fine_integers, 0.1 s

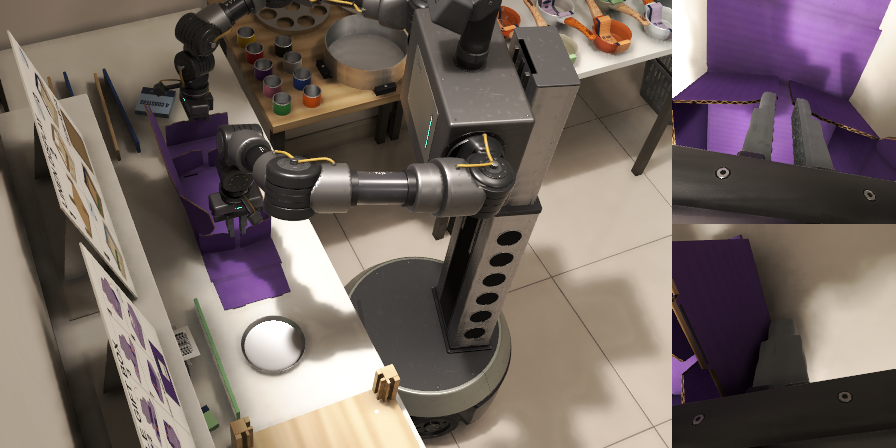R 627 -256 47, 8 21 -97, 22 -96 -19, 0. L 541 78 78, 1 1 -100, 97 22 1, 16. Base. Camera 579 1294 1675, -13 -60 -79, -99 14 6
62684,-25563,4697,-29164,-3190,-1594,0,54065,7766,7775,-19582,-24556,-152,1597,0,0,0

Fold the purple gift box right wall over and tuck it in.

62411,-23805,6486,-27530,-2804,-2090,1500,54191,7780,6404,-19607,-24512,-13,1808,0,0,0
